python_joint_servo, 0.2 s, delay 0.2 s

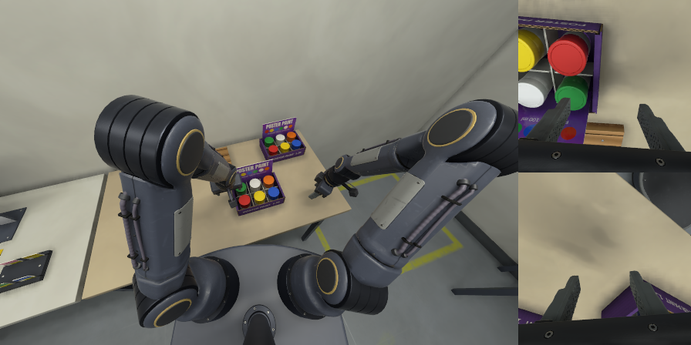R joints 9 29 -10 119 1 22 -76, 406 -256 118, 15 22 -96, -82 57 1, 59. L joints -52 42 -40 125 -9 15 43, 405 117 142, 26 7 -96, -26 96 0, 80. Torso joints 585. Base. Head -1 55. Camera 45 -3 788, 57 -1 -82, -2 -100 0
right.servo_j([0.165, 0.501, -0.168, 2.084, 0.022, 0.385, -1.321])
right.gripper.move(0.059)
left.servo_j([-0.909, 0.734, -0.691, 2.175, -0.152, 0.259, 0.747])
left.gripper.move(0.080)
torso.move(0.585)
base.move(0.000, 0.000, 0.000)
head.move(-0.025, 0.962)

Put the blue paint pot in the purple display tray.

left.servo_j([-0.764, 0.592, -0.754, 2.251, -0.246, 0.224, 0.602])
